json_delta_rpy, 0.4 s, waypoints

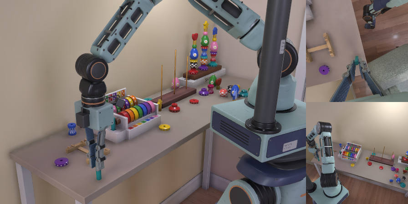R 187 493 61, 0 0 -100, -92 -38 0, 13. Base. Camera -671 772 591, 82 -44 -36, -47 -88 1

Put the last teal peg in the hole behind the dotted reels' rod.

{"arm": {"position": {"x": 20.7, "y": -6.7, "z": 31.2}, "rotation": {"roll": 0.1, "pitch": 0.0, "yaw": 0.0}, "grip": 0.05}, "base": {"forward": 0.0, "left": 0.2, "turn_left": 0.0}}
